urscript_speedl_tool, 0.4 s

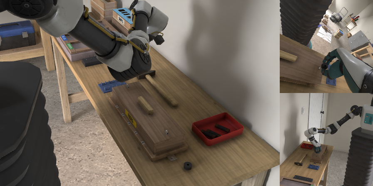R -38 584 1005, -1 100 0, -97 -1 -26, 19, tips 15 29 124, 24 63 126, 6 63 125, -10 41 62, -22 39 56. Base. Camera 1504, 1 55 83, 100 -1 0

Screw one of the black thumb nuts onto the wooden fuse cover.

speedl(in_tool([-0.001, -0.002, 0.022, 0.02, 0.01, 0.00]), a=5)
rq_move(246)
set_thumb([0.000, 0.009, 0.000])
set_index([0.000, 0.000, 0.000])
set_middle([0.000, -0.003, -0.002])
set_ring([0.000, 0.000, 0.000])
set_little([0.000, 0.001, -0.001])
set_base([0.000, 0.000, 0.000])
